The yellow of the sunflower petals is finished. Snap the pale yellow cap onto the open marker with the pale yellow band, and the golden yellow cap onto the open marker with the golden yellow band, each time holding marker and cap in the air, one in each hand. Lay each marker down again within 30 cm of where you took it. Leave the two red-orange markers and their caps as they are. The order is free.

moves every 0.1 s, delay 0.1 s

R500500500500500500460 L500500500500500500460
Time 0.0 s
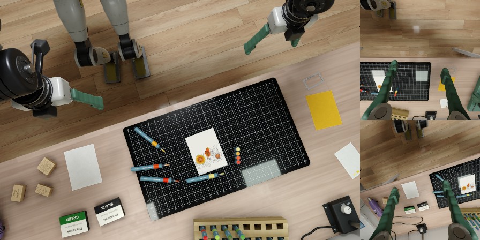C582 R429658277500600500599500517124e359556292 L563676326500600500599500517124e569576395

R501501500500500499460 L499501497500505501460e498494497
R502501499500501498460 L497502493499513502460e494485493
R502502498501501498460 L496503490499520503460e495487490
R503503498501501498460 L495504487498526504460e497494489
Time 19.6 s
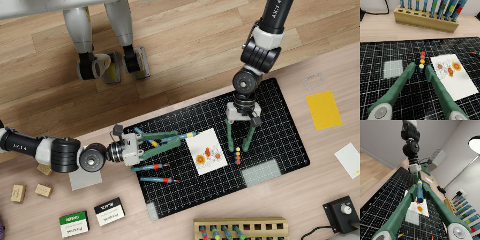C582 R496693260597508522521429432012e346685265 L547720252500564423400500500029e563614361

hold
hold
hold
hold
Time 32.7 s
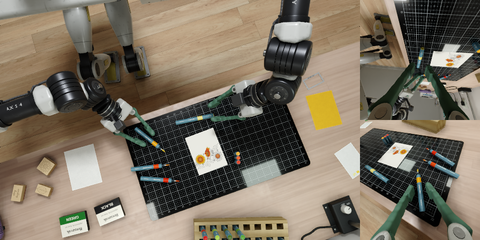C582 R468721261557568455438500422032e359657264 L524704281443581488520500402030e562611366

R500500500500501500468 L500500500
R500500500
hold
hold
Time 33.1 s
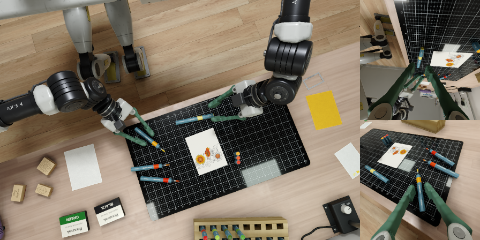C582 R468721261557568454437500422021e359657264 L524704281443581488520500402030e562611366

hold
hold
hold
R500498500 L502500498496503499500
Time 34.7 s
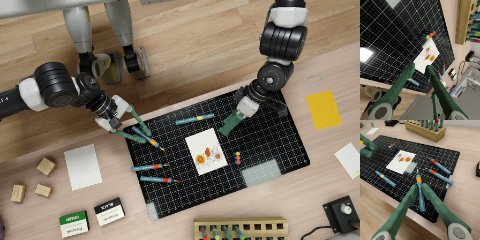C582 R469707262559568457441500419012e357648264 L535706267467581452448442437030e561607374

R503488503501494500500 L510500487484514481500e499498501
R503488503500493500500 L510500487485514480500e499499500
R503488504500492500500 L510501487486514479500e499499498
R503490504500492500500 L510501488487513478500e499499497
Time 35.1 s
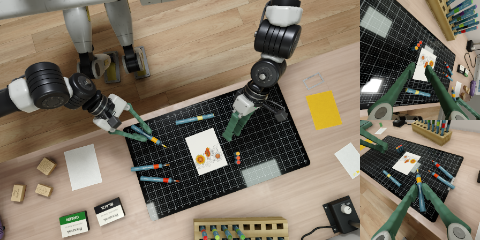C582 R470702263562569462448500415012e355647264 L539706262478577441423449462030e561607374

R504490504500492499500 L510500487487513478500e499499496
R504492504500493499500 L509501488488513478500e500500494
R503493503500493500500 L510501488489512477500e500501493
R503493503500494500500 L509500489491510479500e500502493
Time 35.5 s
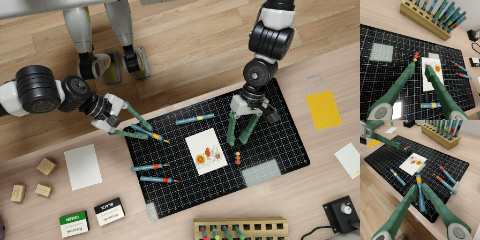C582 R472697265567568470459500409012e351646263 L544706256491570429403478490030e560606371

R502494502500495499500 L507501491493508482500
R501496501500497499500 L504499494495505488500
L502500498
hold
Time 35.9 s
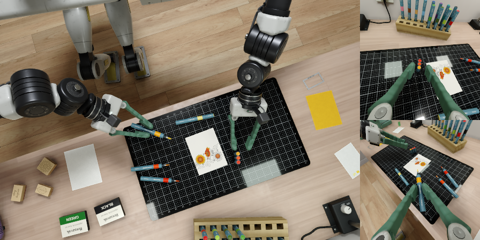C582 R472695266569568474465500406012e350647263 L546706252499564423400499501030e561607369

R500500500
hold
L500504499
L500511497
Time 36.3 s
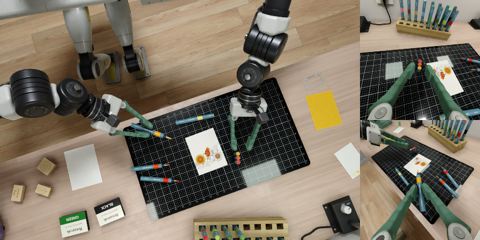C582 R472695266569568474465500406012e350647263 L547707252499564423400500501030e561608369

L500518495
L500522494
L499520494
L500517495
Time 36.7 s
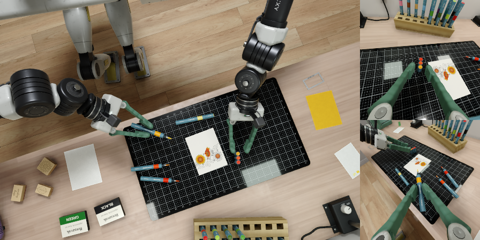C582 R472695266569568474465500406012e350647263 L546714250499564423400500501030e563612365

L500514495
L500511497
L500507498
hold
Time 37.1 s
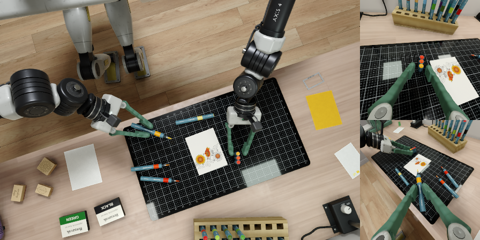C582 R472695266569568474465500406012e350647263 L546720248499564423400500501030e564616360

hold
L500499500500500500470
L500500500
hold
hold
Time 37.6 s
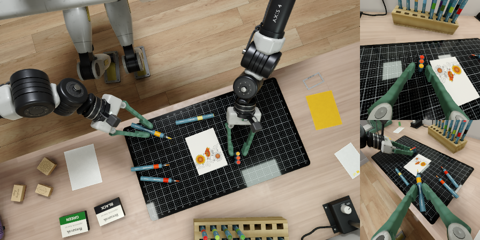C582 R472695266569568474465500406012e350647263 L546720248499564423400500501025e564617360

hold
hold
hold
L500495501
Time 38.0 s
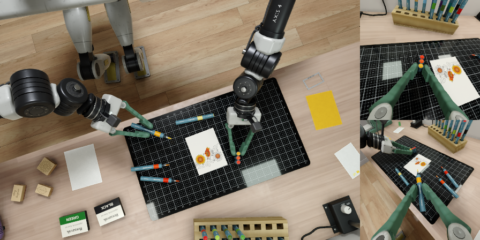C582 R472695266569568474465500406012e350647263 L546720248499564423400500501012e564617360

L500487503
L499480505e495485511
L499474506e493482513
L497474506500500503500e495486517
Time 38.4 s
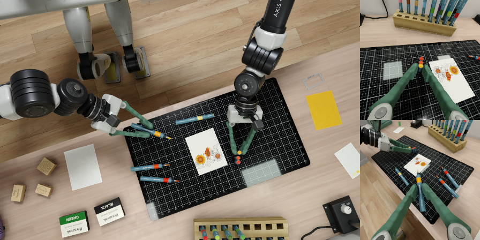C582 R472695266569568474465500406012e350647263 L546714250499564423400500501012e562611365

L493477505499500507500
L488483504498501513500
L481489502497502520500
R501500500500500501500 L476493502497503526500
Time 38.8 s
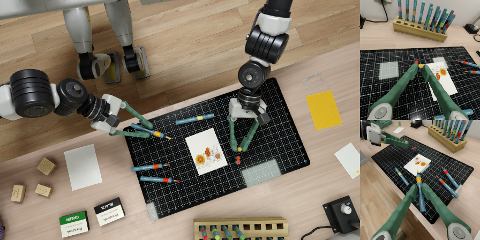C582 R472695266569568474465500406012e349647263 L542704252489561422401485502012e565613374

L474494502497504528500
R500500500 L473495501498504529500
L473496501500505529500e514537507
L473496502502506529500
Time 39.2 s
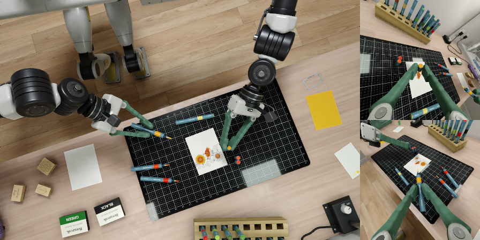C582 R472695266568569474465500406012e350646263 L532702252465550421414450507012e571626380

L472495503503507528500
L476495503504507526500e506526493
L480496502505507522500e503516488
L480496502504507520500e501512483
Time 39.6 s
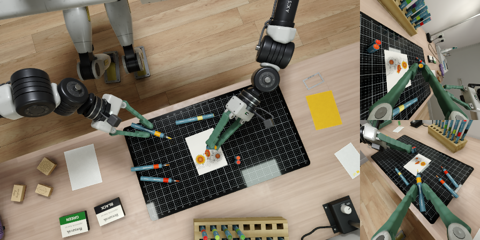C582 R472695266568569474465500406012e350646263 L520700253440533427443419511012e575640379

L480496502504507519500
L481497502505508518500
L482496502506508518500e497504471
L479496504507509520500e494503463
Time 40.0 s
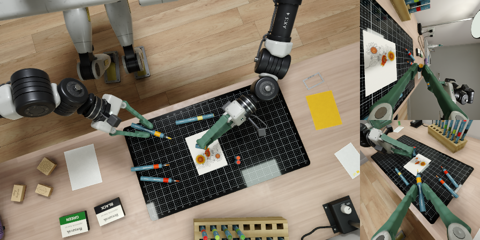C582 R472695266568569474465500406012e350646263 L511698254423516438473404508012e575644367

L475495504507510519500e493508463
L475498505506508514500e497513477
L477499507503505509500
L481498507501502504500
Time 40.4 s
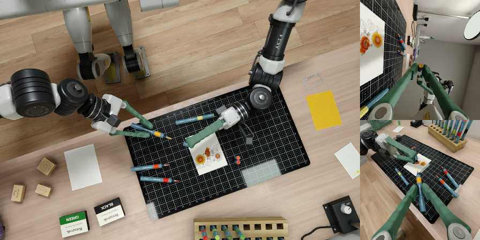C582 R472696266568569474465500406012e350646263 L500697256414501450498400501012e573648356

L485499506
L492500503500500500500
hold
hold
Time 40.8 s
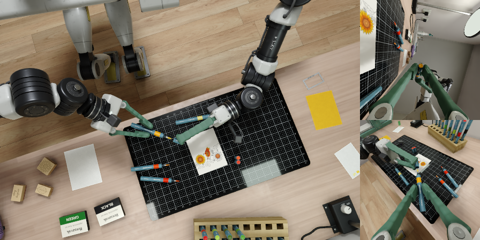C582 R472695266568569474465500406012e350646263 L495697258413500450500400500012e573648356

hold
L498500501
L496500502500499500500
L494500502
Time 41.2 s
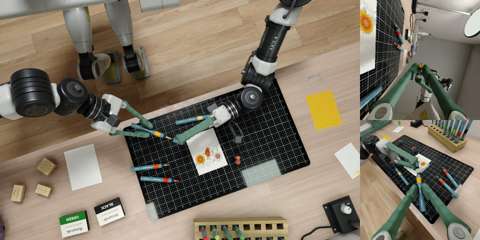C582 R472695266568569474465500406012e350646263 L495697258413500451500400500012e573648356

L493500503500499500500
L494500503500499500500
L495499502500499500500
L497500501
